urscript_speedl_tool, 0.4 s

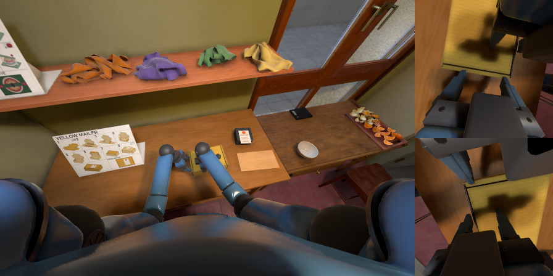R -27 830 347, 0 100 2, -23 -2 97, 54. L -124 831 363, 39 92 9, 23 0 -97, 80. Base. Head 0 56. Camera 914, 0 83 56, 100 0 0

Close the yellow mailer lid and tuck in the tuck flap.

speedl(in_tool([-0.005, 0.002, -0.026, 0.03, 0.01, 0.00]), a=5) # right
rq_move(135) # right
speedl(in_tool([0.013, 0.000, -0.044, 0.07, -0.05, 0.00]), a=5) # left
rq_move(147) # left
set_base([0.000, 0.000, 0.000])
set_head([0.00, 0.00])
